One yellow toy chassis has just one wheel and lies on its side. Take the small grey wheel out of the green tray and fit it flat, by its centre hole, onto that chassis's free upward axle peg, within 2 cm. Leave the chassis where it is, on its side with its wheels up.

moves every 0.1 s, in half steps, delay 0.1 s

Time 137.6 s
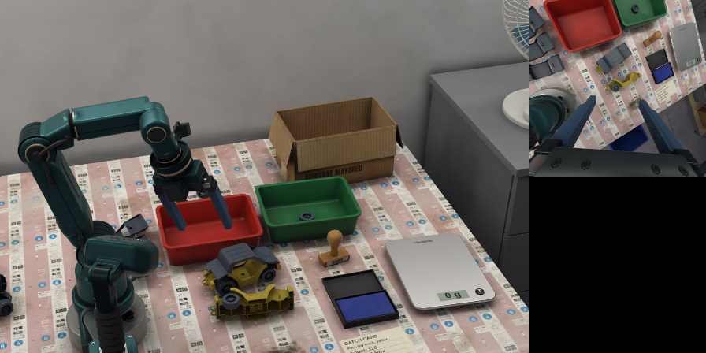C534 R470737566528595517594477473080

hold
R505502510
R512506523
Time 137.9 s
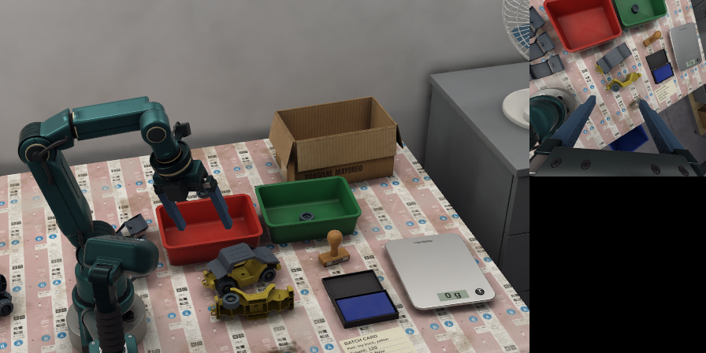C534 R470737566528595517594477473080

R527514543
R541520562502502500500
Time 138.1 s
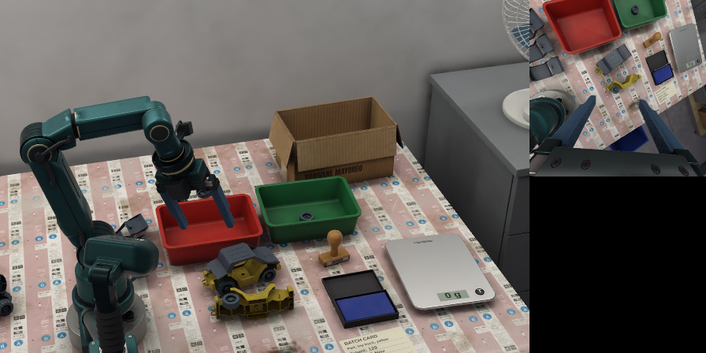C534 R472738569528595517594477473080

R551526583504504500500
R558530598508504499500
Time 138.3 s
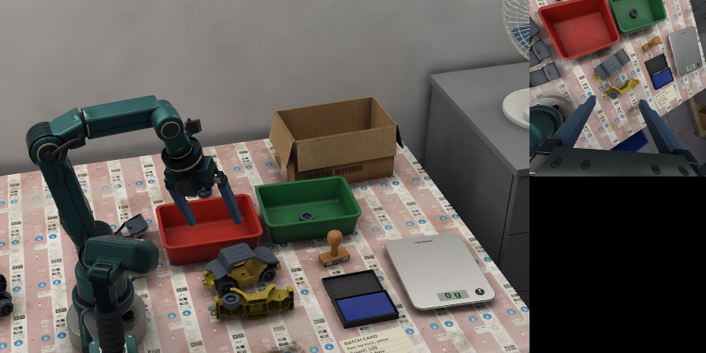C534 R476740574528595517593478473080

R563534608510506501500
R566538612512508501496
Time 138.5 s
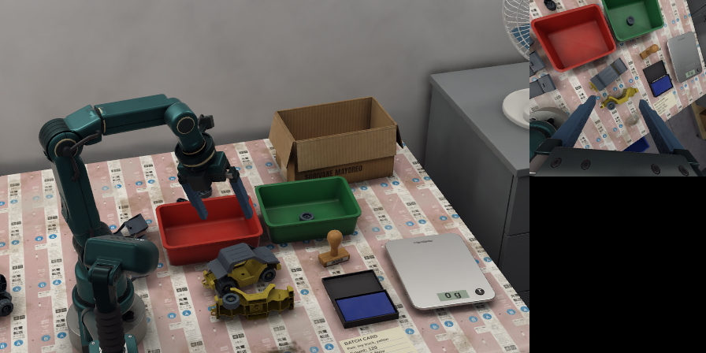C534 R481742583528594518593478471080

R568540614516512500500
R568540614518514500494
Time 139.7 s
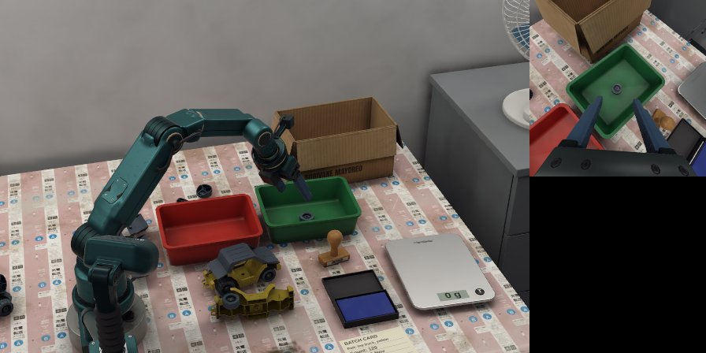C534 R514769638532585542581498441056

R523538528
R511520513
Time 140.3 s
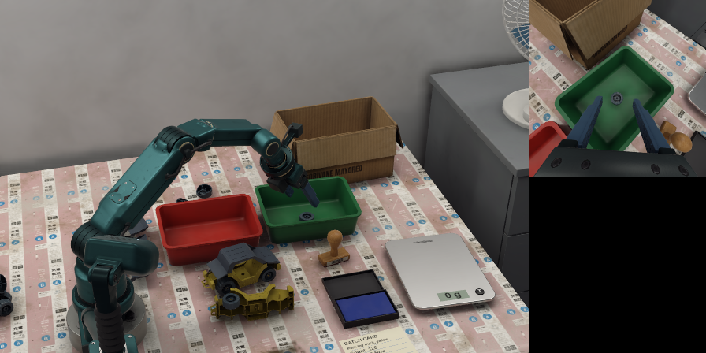C534 R517776643533584543580500440056

hold
R502510504
R507522507500500500491
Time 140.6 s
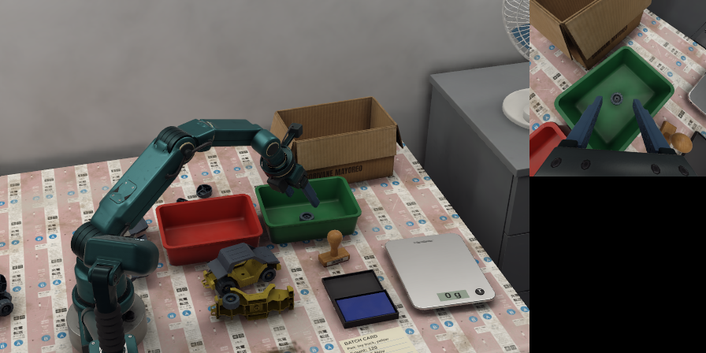C534 R517776643533584543580500440056

R512538515
R512548517502498500494
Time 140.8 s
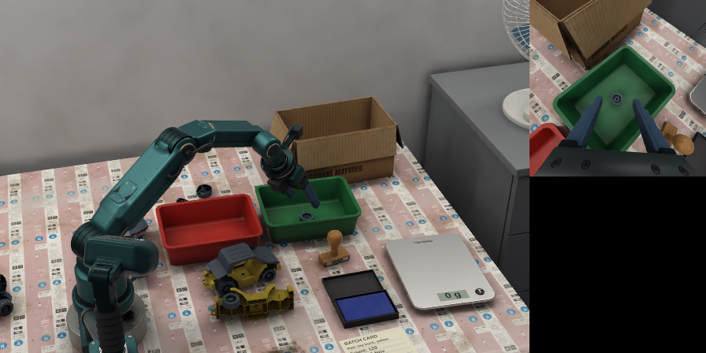C534 R518777644533584543580500440050

R512552517
R511550513
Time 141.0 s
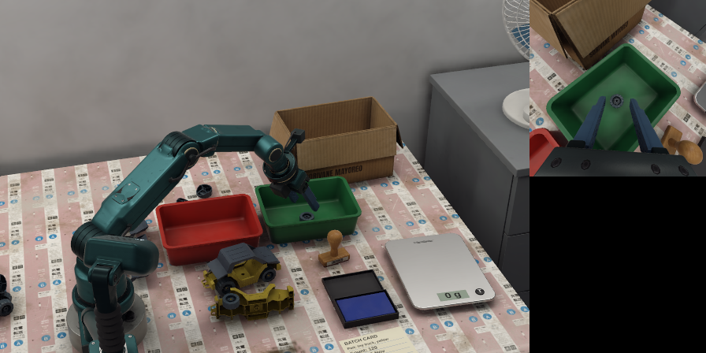C534 R519781645533584543580500440044

R509542509
R505530506
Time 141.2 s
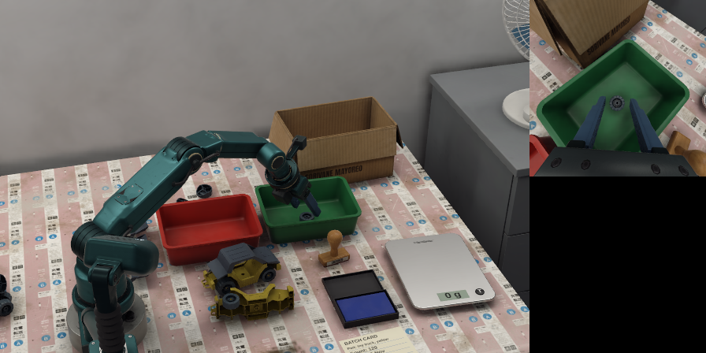C534 R520787647533584544580500440044

R502516504
R500508502
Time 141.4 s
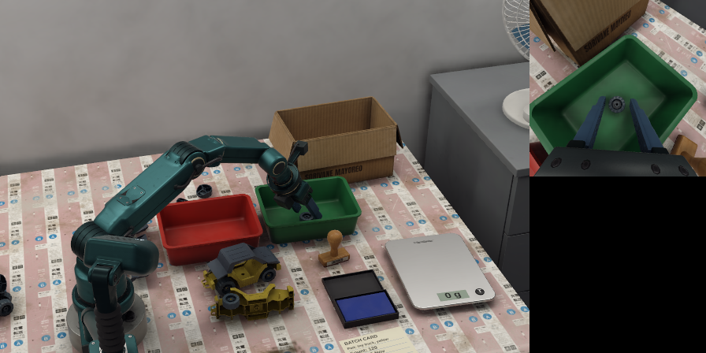C534 R521789647533584544580500440044

hold
hold
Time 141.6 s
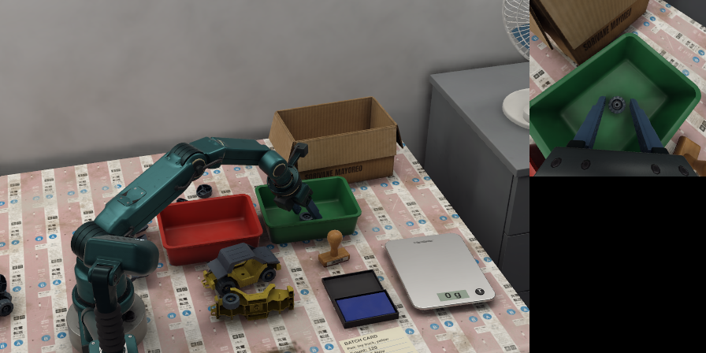C534 R521790647533584544580500440044

hold
R500500500500500502460
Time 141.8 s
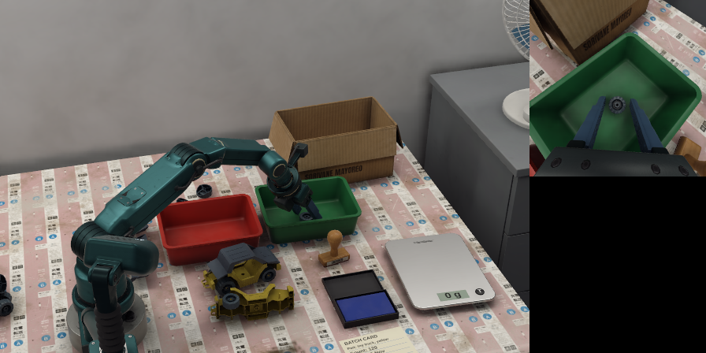C534 R521790647533584544580500440044

R500500500500500502460
R500500500500500500468
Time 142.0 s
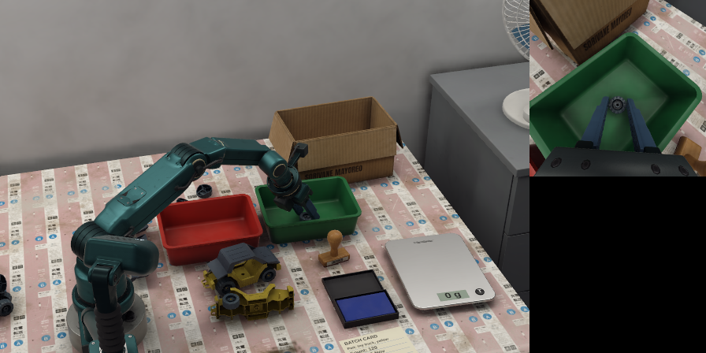C534 R521790647532584544580501441031

hold
R500492500
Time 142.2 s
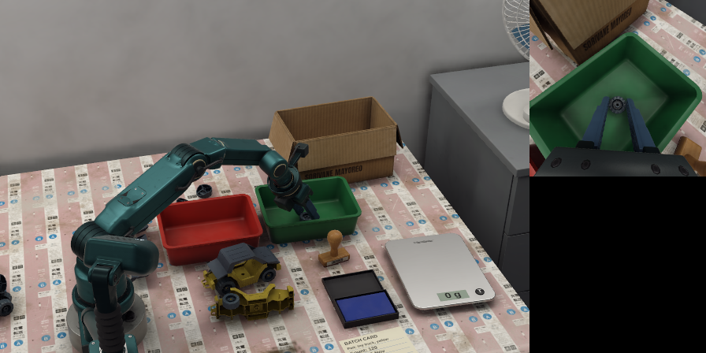C534 R521790647532584544580500440031

R500480500
R498464498
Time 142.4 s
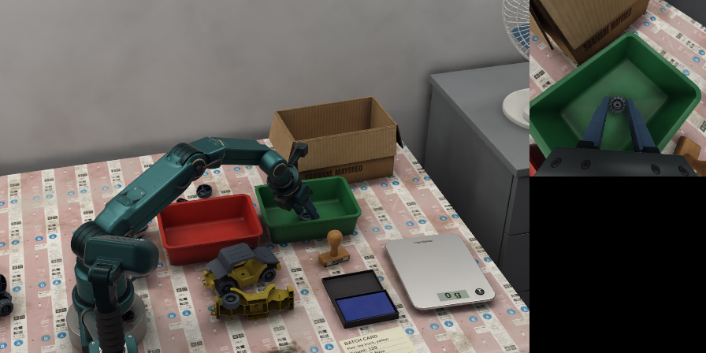C534 R521789647532584544580500441031

R495448494
R491436489
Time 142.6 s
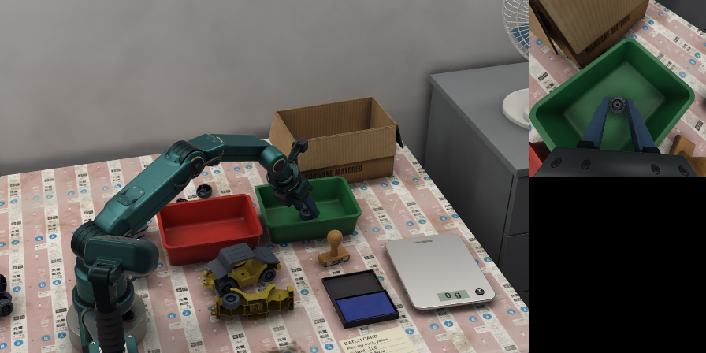C534 R520786647532584544580500440031

R488430483
R486434481
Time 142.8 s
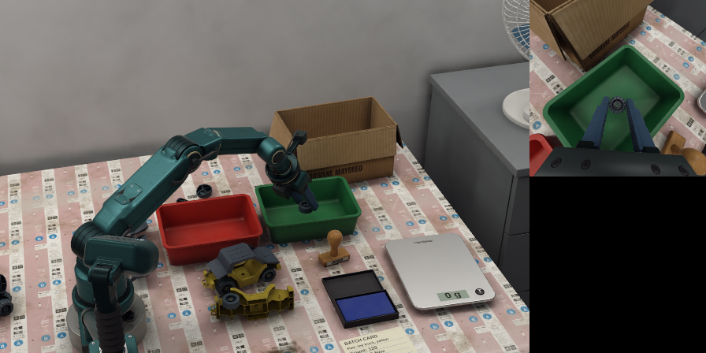C534 R520780646533584544580500441031

R486448481
R488464485
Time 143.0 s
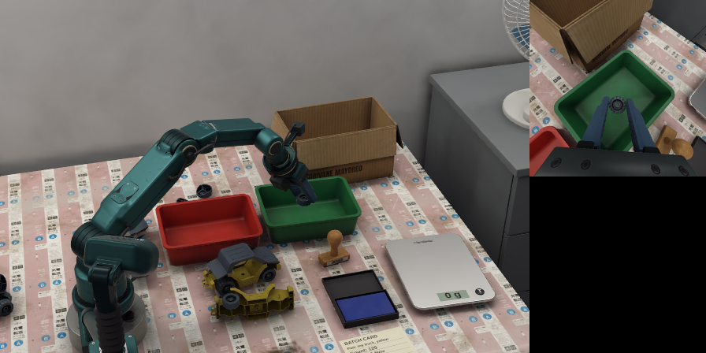C534 R518774644533584544580500441031

hold
hold
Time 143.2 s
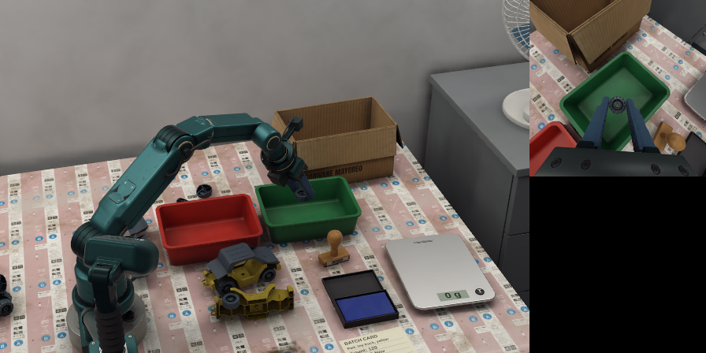C534 R517771643533584544580500441031

hold
hold
R499492486500502500500
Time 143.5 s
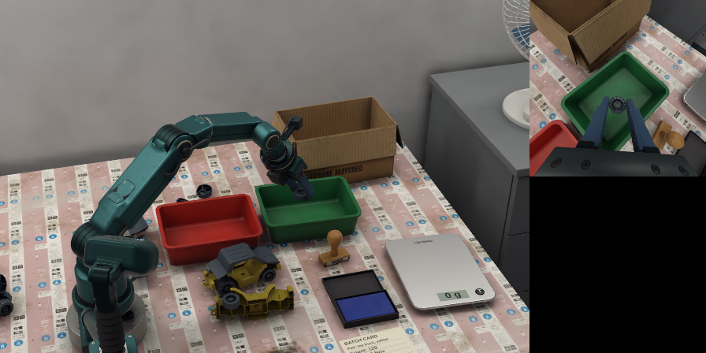C534 R517771643532584544580500441031

R495482470
R491472449500506500500
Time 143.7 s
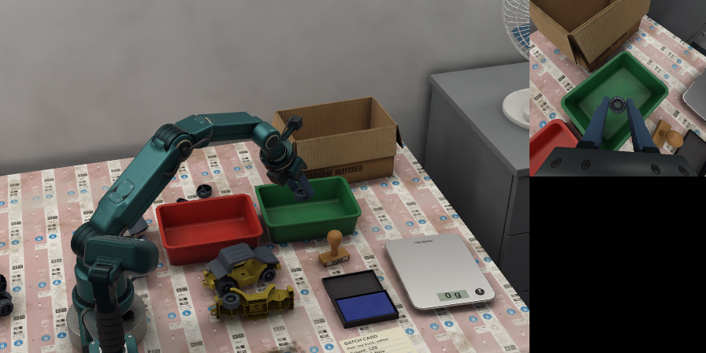C534 R517770642533584544580500440031

R487468429498508500500
R482468407498514500500
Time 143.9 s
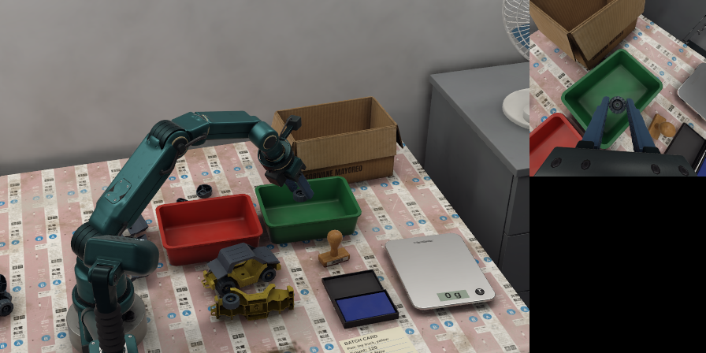C534 R516768637534583544579500439031

R478468390498520500500
R477472378498526500500
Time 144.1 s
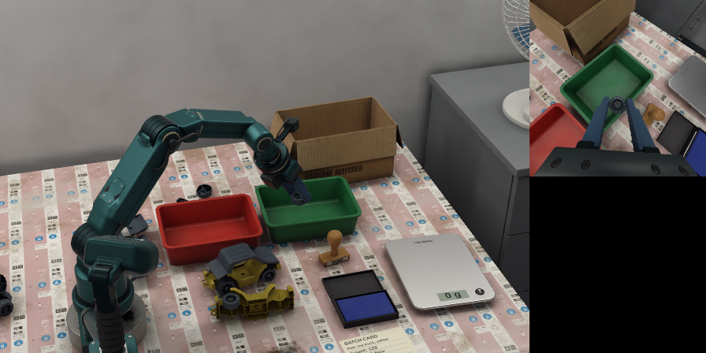C534 R515765629536584542576500435031

R477478372496528500500
R476484368496532500500
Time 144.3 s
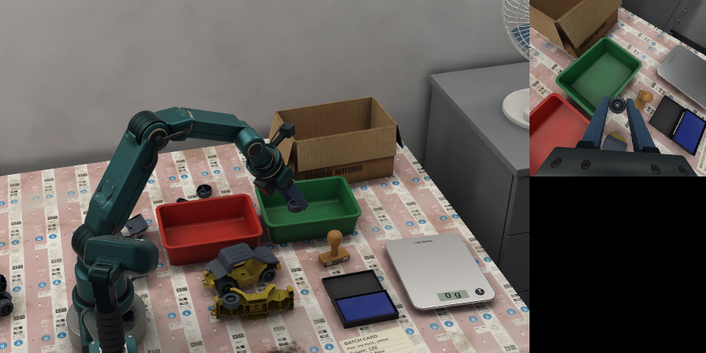C534 R513762618539583539571500430031

R476492368496534500500
R476500366496538500500
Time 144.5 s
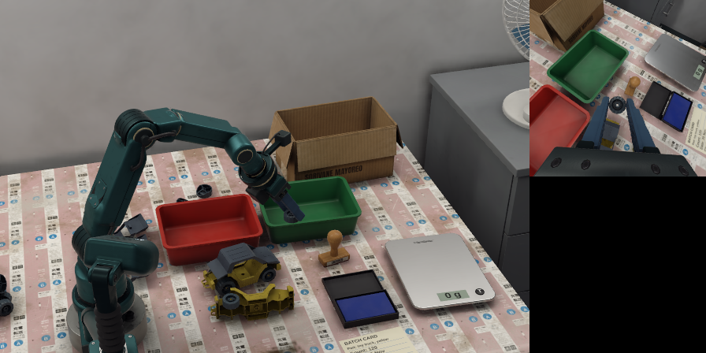C534 R511761606542584535564499423031

R478510366496538500500
R479526372496538500500
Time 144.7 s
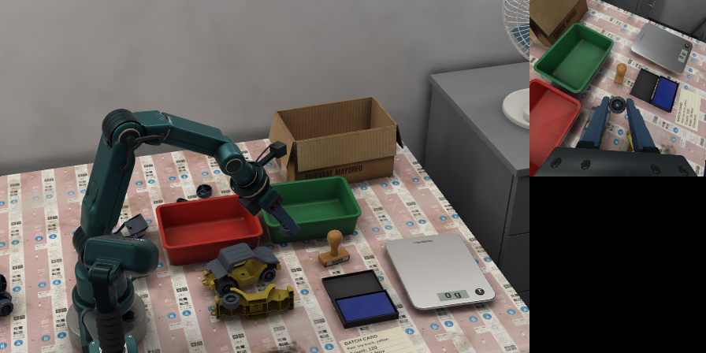C534 R509761595546584529555499417031

R480540381496534500500
R482556407496524500500
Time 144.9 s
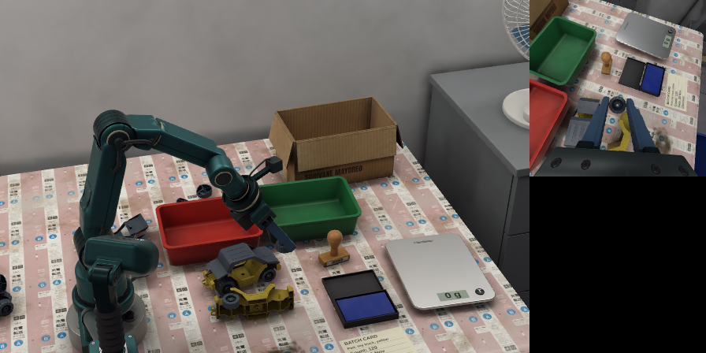C534 R507763584549584523546498411031

R487564433
R494560460
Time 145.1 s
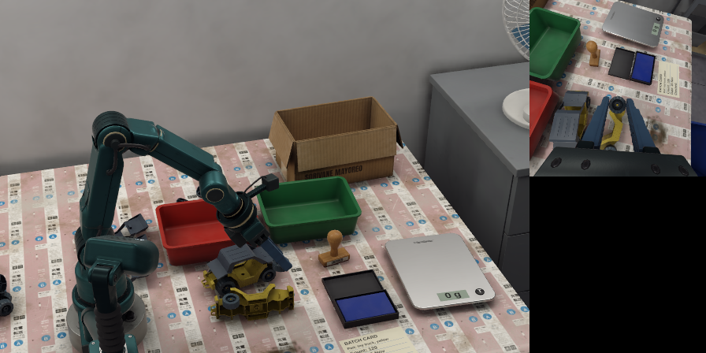C534 R505768576550584519540498408031

R498548480
R499528492
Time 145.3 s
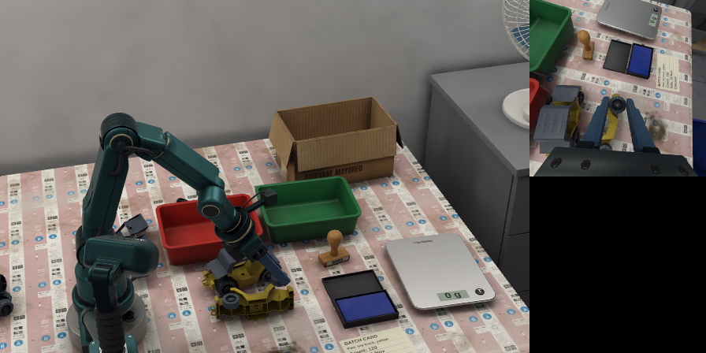C534 R505774573550584518539497408031

R500514496
hold
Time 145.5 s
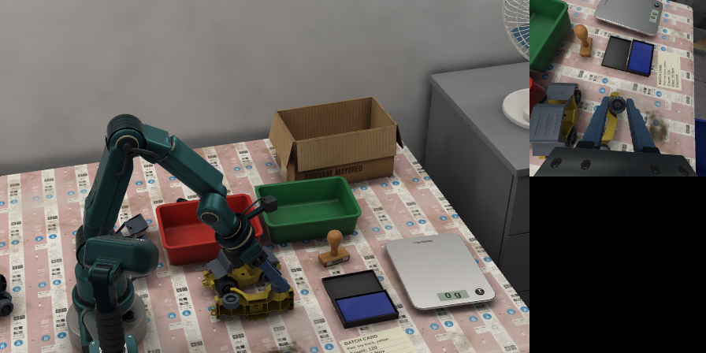C534 R505775573550584518539497408031

hold
hold
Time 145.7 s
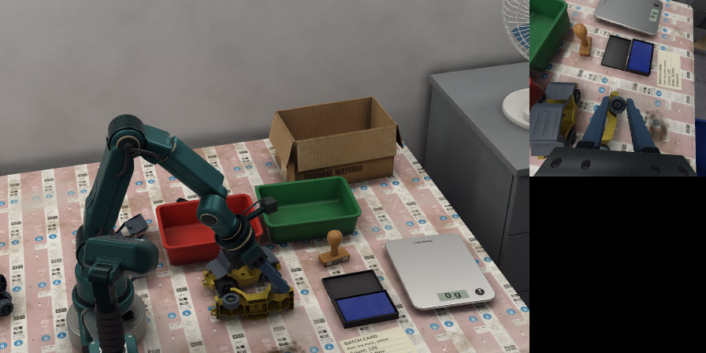C534 R505776572550584518539497408031

hold
R500504500502500500500
R502506500
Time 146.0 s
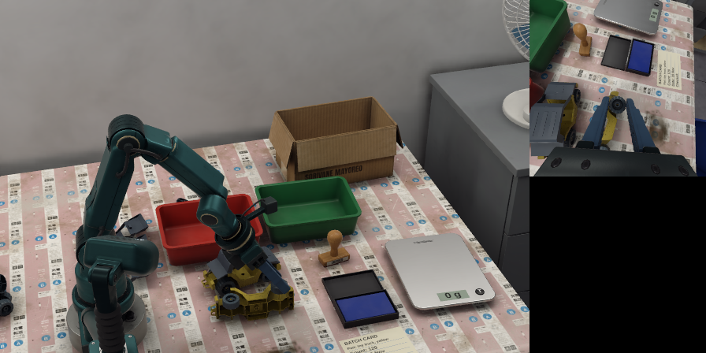C534 R505776572550584518539497408031

R502510500
R500510500
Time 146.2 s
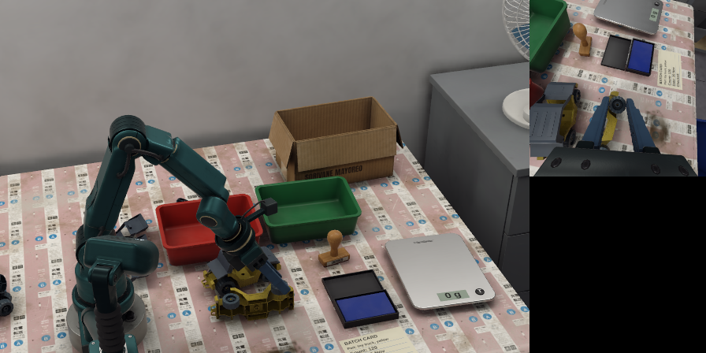C534 R505776572551584519539497408031

R500510500
R500510500
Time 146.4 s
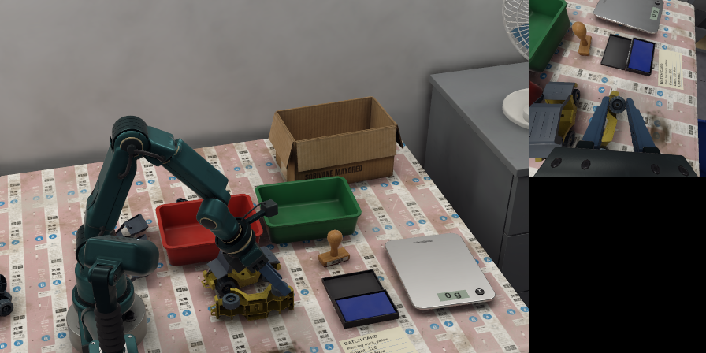C534 R505777572551584519539498408031

R500510500
hold
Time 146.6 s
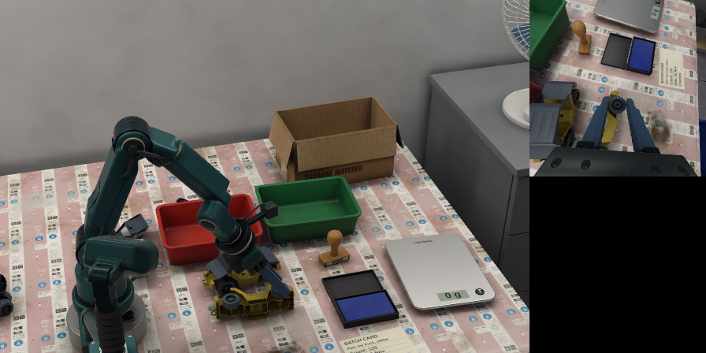C534 R505778572550584519539498408031

R500504500
R500504500500498500510
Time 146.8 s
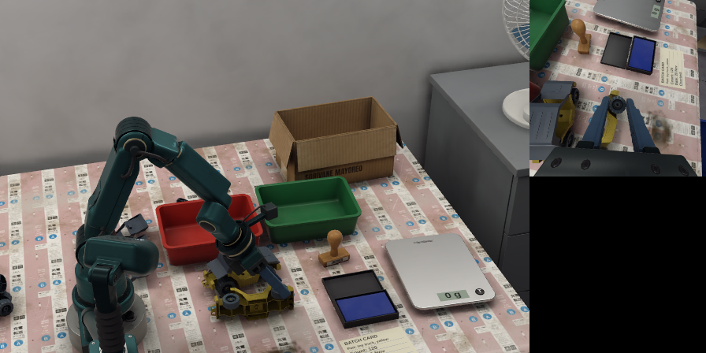C534 R505779572550584519539498408031

R500502500500498500507
R500502500
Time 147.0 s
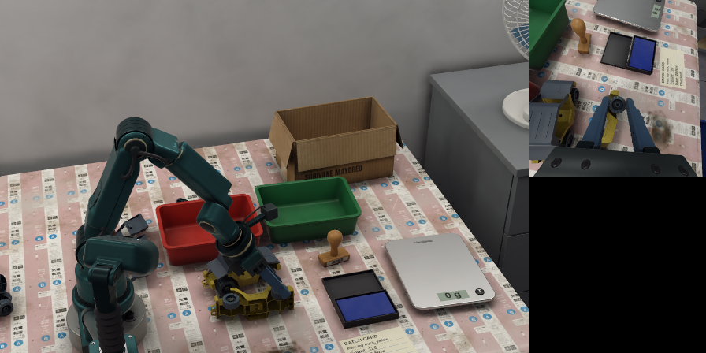C534 R505779572550584519539498408041

hold
hold
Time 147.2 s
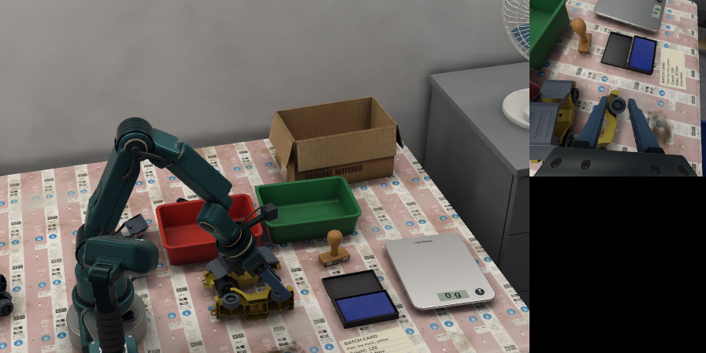C534 R505779572550584519539498408038

hold
hold
R500496500
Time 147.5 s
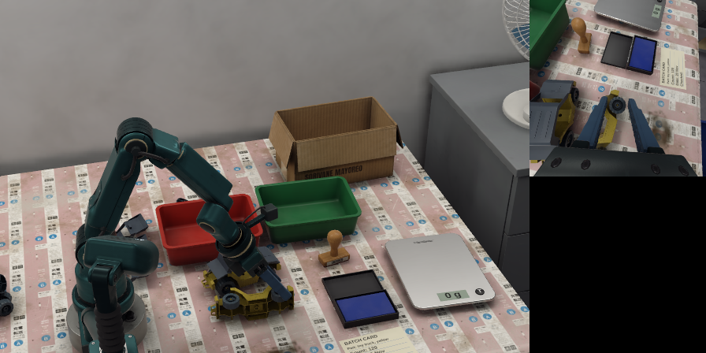C534 R505779572550584519539498408038

R500492500
R500490500
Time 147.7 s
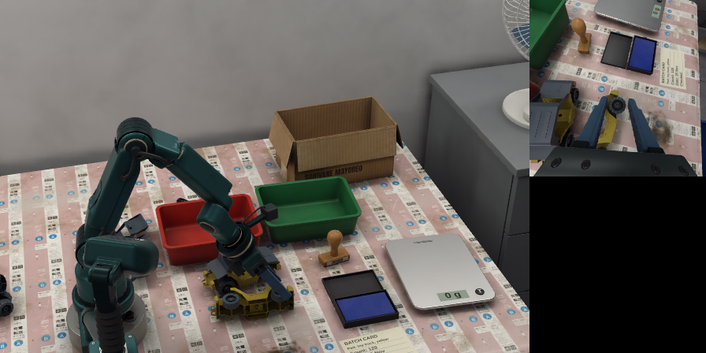C534 R505779572550584519539498408038

R500492500
hold
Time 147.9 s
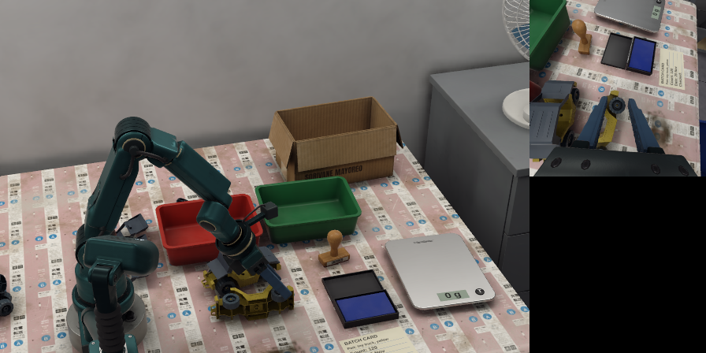C534 R505778572550584519539498408038

hold
hold
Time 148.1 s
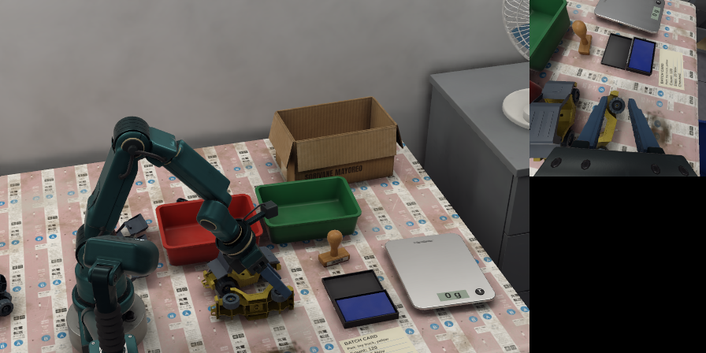C534 R505778572550584519539498408038

R500500500500502500495
hold
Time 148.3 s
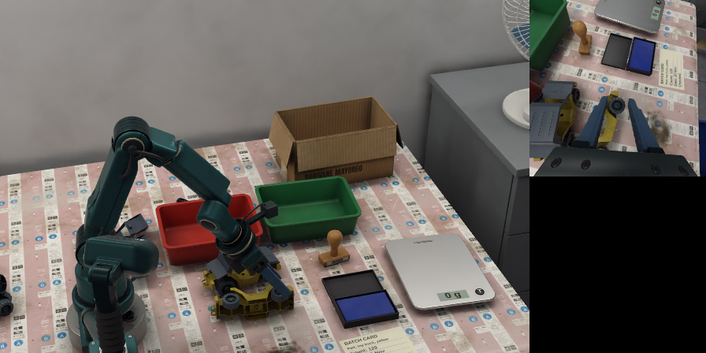C534 R505778572550584519539498408038

hold
hold
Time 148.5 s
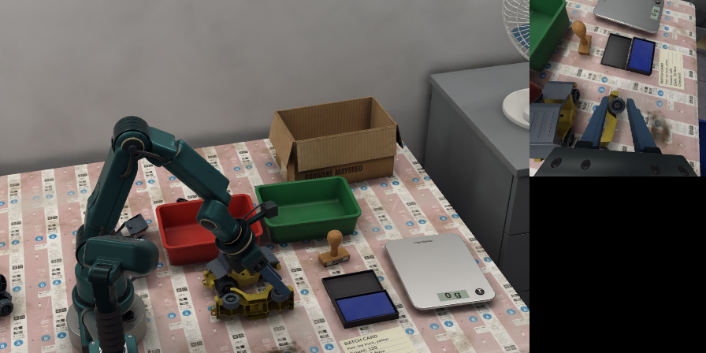C534 R505778572550584519539498408033

hold
R500500500500498500483
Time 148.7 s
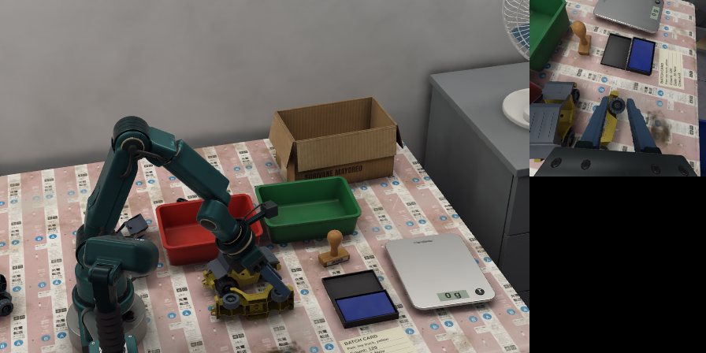C534 R505778572550584519539498408033

hold
hold
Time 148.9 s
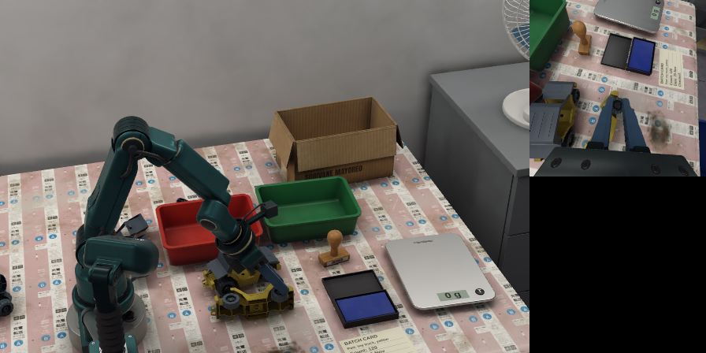C534 R505778572550584519539498408016

hold
R500502500
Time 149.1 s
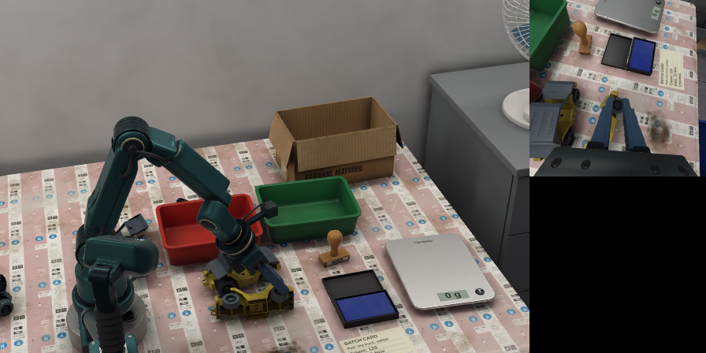C534 R505778572550584519539498408016

R500506500
R500510500
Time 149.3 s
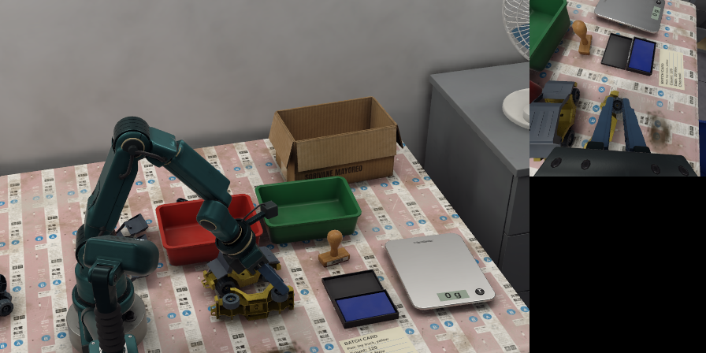C534 R505778572550584519539498408016

R500510500
R500512500
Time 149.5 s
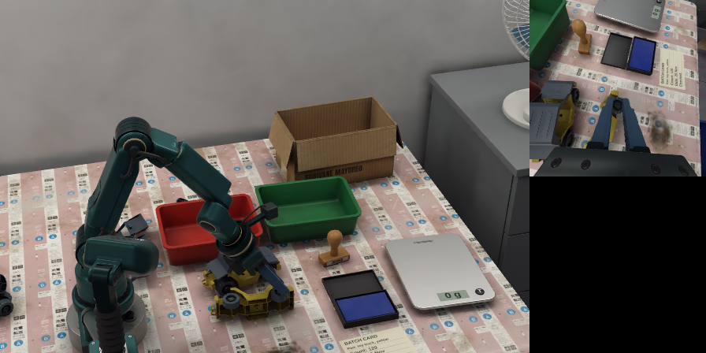C534 R505779572551584519539498408016

R500516500
R500514500
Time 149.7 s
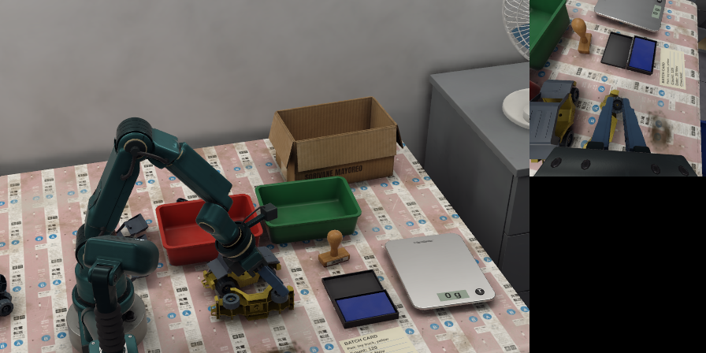C534 R505779572551584519539498408016

R498512500
hold
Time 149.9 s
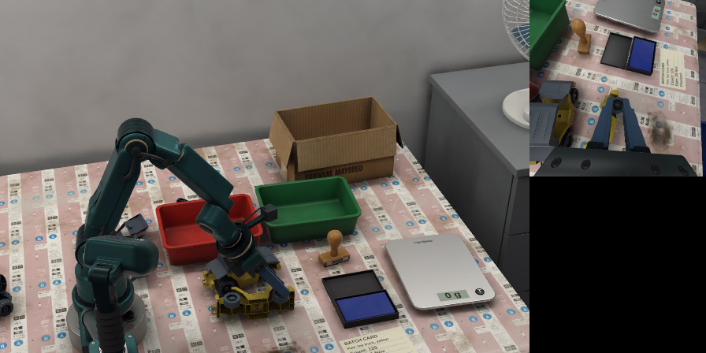C534 R505779572551584520539498408016

hold
R498506500
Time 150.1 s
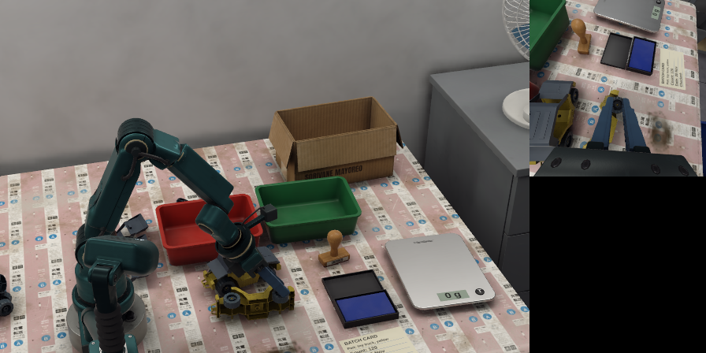C534 R505779572551584520539498408016

R498498500498500502506
R498484500
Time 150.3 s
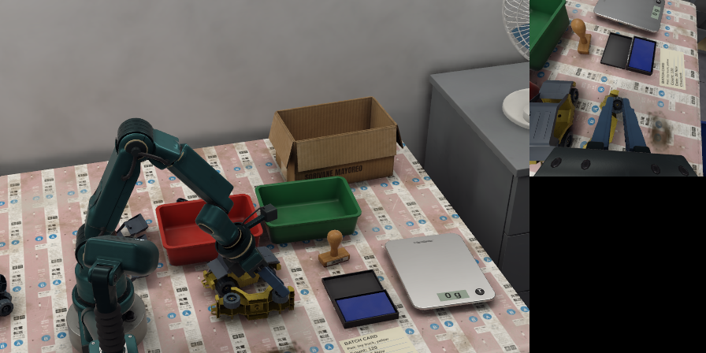C534 R505779572551584520539498408016

R500470500500500500532
R502450500
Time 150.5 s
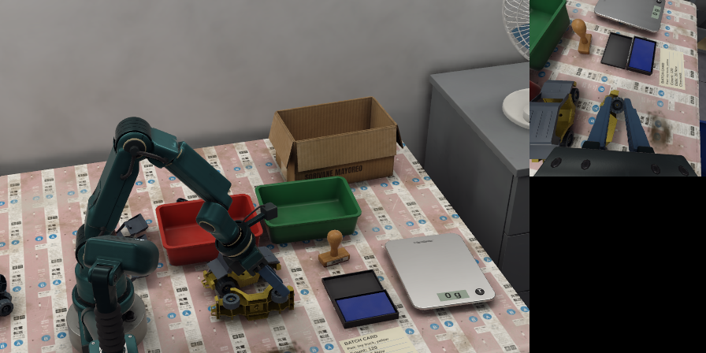C534 R505778572551584519539497408037

R504438502500502500528
R510430501
